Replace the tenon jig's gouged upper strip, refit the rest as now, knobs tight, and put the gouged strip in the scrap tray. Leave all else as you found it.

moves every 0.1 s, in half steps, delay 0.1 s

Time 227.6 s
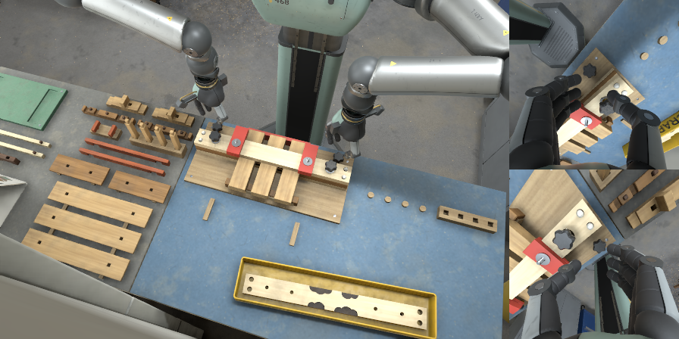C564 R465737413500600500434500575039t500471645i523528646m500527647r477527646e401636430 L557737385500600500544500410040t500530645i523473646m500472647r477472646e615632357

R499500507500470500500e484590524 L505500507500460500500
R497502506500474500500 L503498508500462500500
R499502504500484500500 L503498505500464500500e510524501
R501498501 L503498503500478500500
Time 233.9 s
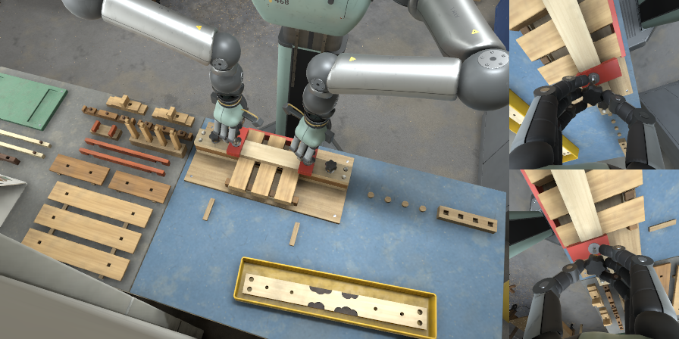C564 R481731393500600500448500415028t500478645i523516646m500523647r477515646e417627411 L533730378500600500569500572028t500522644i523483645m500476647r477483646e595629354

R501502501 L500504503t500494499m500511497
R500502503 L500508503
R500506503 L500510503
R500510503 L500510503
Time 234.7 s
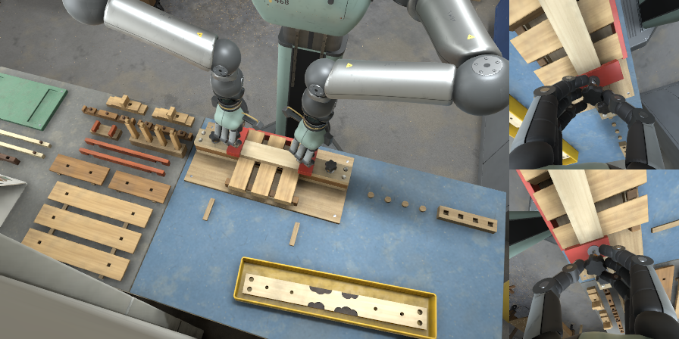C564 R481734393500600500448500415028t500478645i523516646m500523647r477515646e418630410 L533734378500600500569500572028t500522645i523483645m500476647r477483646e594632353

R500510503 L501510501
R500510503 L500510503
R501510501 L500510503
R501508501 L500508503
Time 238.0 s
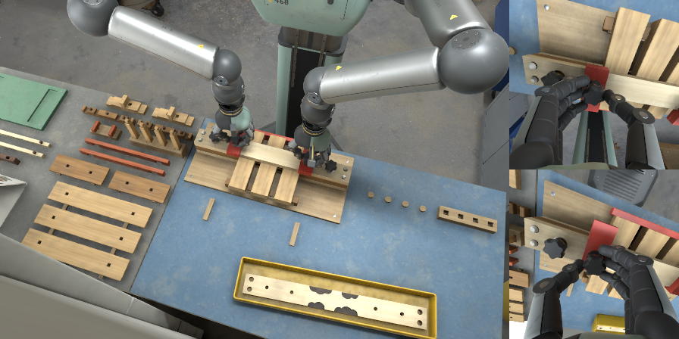C564 R481740393500600500600500499029t500477645i523516646m500523647r477515646e417637409 L533740378500600500404500528028t500523645i523485645m500477647r477484646e585620356

R500502500500616500500t500509498i500499500r500499500e499504501 L503500503500618497500m500510497e499502499
R500502500500616500500t500510497m500489497e504484498 L503500503500618497500
R501500501499616501500 L503500500500618500500e499500501
R501500501499616501500 L503500500500618500500
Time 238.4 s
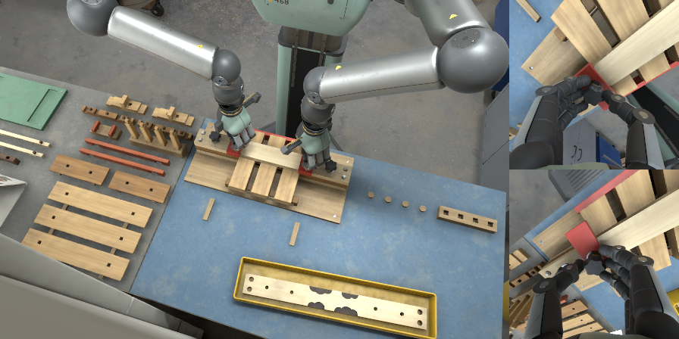C564 R481740393500600500564500423028t500477645i523516646m500523647r477514646e417637409 L533740378500600500461500592028t500522645i523485645m500476647r477485646e585620356

R500500500500610500500e499510501 L501500501501610499500
R500500500500568500500 L501500501500568500500
R500502500500526500500 L501500501500526500500
hold
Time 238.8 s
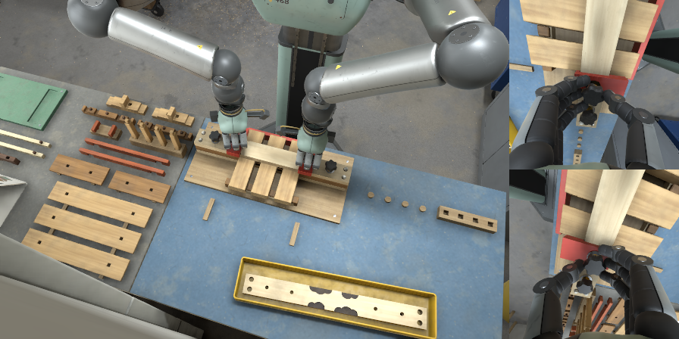C564 R482740393500600500506500400028t500477645i523515646m500523647r477514646e417638409 L533740378500600500523500597028t500522645i523485645m500476647r477485646e584618356

R500500500t500508498
R500500500500498500500t500506499m500492498 L500500500500498500500t500494498m500509498
R499500501500492500500t500502499m500497499 L500500500500492500500t500498500m500503500
R499500501500486500500t500500499m500501500 L501500499500488500500t500501500m500499500
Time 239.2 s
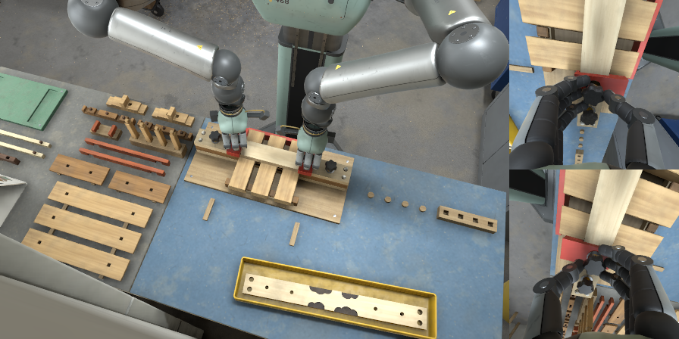C564 R482740393500600500505500400028t500477645i523515646m500523647r477514646e417638409 L533740378500600500523500597028t500522645i523485645m500476647r477485646e584618356

R499502501500486500500t500499500i500501500r500501500 L501500499500488500500i500499500r500499500
R499502501500482500500i500502500m500501500r500502500 L503500500500484500500i500498500m500499500r500498500
R499500501500446500500t500499500m500501500 L501500501499446501500t500500499m500498500
R501498501500406500500t500497500i500504500m500503500r500504500 L500500500499406501500t500502500i500496500m500497500r500496500
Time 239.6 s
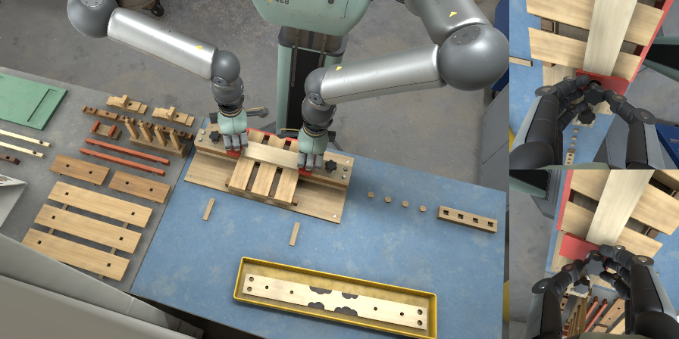C564 R481741393500600500521500402032t500475645i523516646m500525647r477515646e416638410 L533740378500600500509500600032t500524645i523484645m500475647r477484646e584619356

R501498501500386500500t500493500i500509501m500506500r500509501e507484495 L499498501499388501500t500505500i500491501m500495500r500491501e510516495
R501498501499382499500t500495500m500505500r500510501 L501498501500384500500t500505500i500491501m500497500
R500498503499384499500t500498500i500507501m500501500 L500498503499384501500t500505500i500492501m500499500r500493501
R500498503500382500500m500498499r500505500e507484495 L500500503499382501500t500502499m500502499e510518495
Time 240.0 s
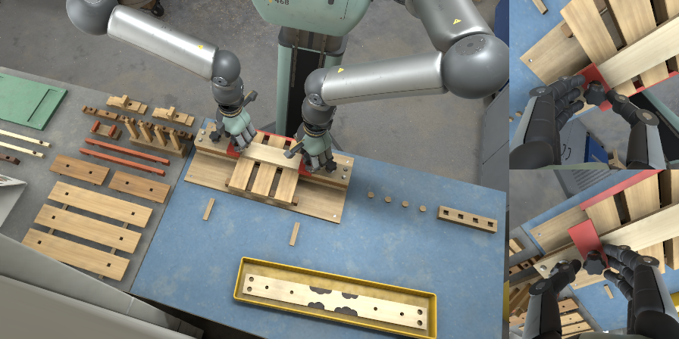C564 R481740393500600500586500449042t500470645i523524646m500530647r477523646e417636409 L533740378500600500433500574040t500529645i523477646m500471647r477476646e587622355

R503498503500380500500 L500500503499382501500t500500499
R501498501500382500500 L501498501500382500500t500498500
R500500503500382500500i500501500e508486497 L500498503500382500500r500499500
R501500501499382499500 L501500501499384501500e508516497
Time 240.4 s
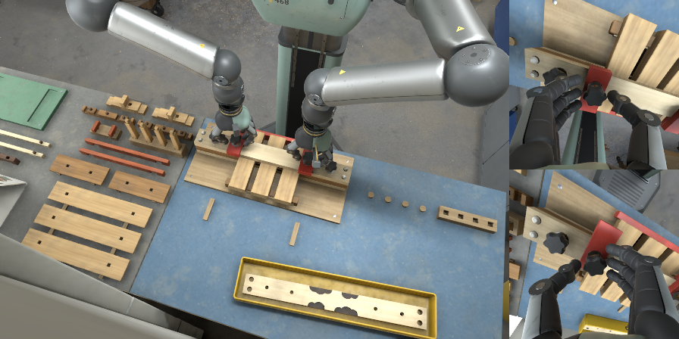C564 R481740393500600500594500535039t500471645i523526647m500527646r477527646e419633409 L533740378500600500400500495039t500529645i523474647m500473646r477474647e589626354

R501498501500382497500 L501500501499384501500
R500498503501382499500 L500500503500382500500
R500498503500382500500e510484495 L500498503499384501500e507516498
R501498501499384499500 L501498501499384501500
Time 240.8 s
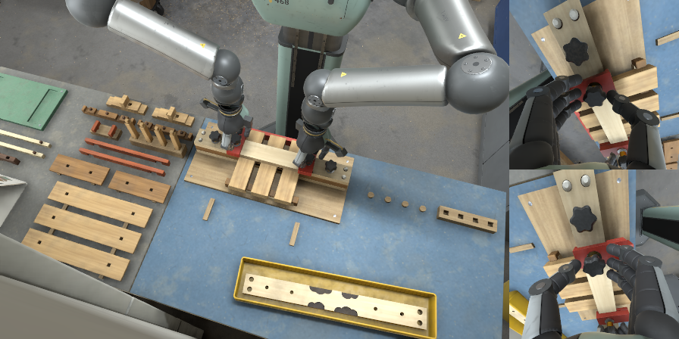C564 R481740393500600500532499595039t500471645i523527647m500527646r477527646e420630408 L533740378500600500440500420038t500528645i523474647m500473646r477473647e591630353

R503498503499384499500e511482497 L500498503499384501500
R500498503500382500500 L500500503500384500500
R500500503500382500500 L500500503501382501500e510514498
R501500501499384499500 L501498501499384501500
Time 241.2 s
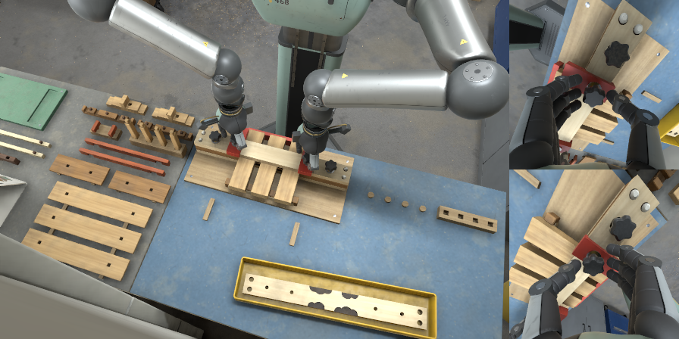C564 R481740393500600500448500585039t500471645i523527647m500527646r477527646e422626407 L533740378500600500523500403038t500528645i523474647m500473646r477473647e592634353

R501498501499382499500e510482498 L501498501499382501500
R500498503500382500500 L500500503500382500500
R500498503500382500500e497506500 L500500503500384500500e504514498
R501498501501382499500 L500498503499384501500e500504500
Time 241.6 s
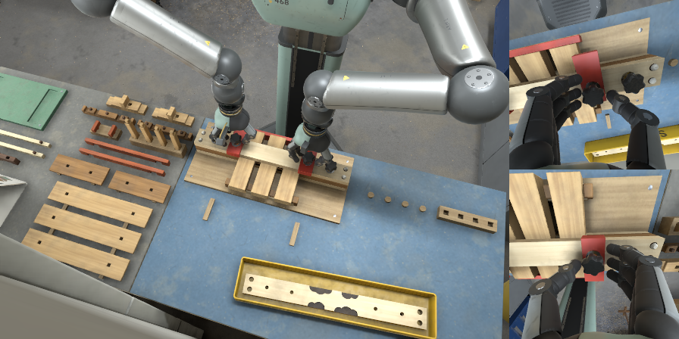C564 R481740393499600500401499514039t500471645i523527647m500527646r477527646e424622407 L533740378500600500589500455038t500528645i523474647m500473646r477473647e594637353

R500500503500382497500 L500498503499382501500e500488500
R500500503499382499500 L500498503499382501500
R500498503499382499500 L500498503499384501500e504504498
R501498501500390500500 L501500501500392500500
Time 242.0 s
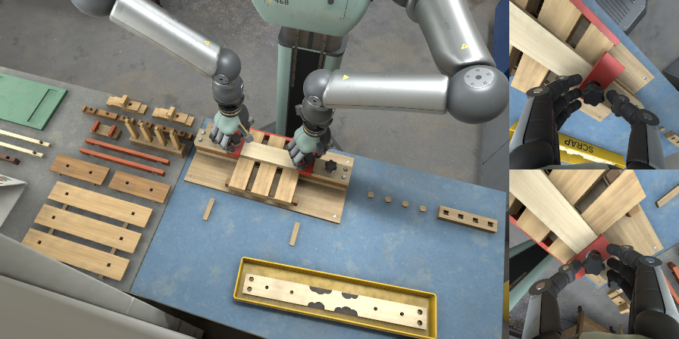C564 R481740393500600500426500432039t500471645i523527647m500527646r477527646e424622407 L533740378500600500591500540038t500528645i523474647m500473646r477473647e593637353

R501498501500432500500 L501500501500432500500
R501498501500476500500
hold
L500498503500500500500
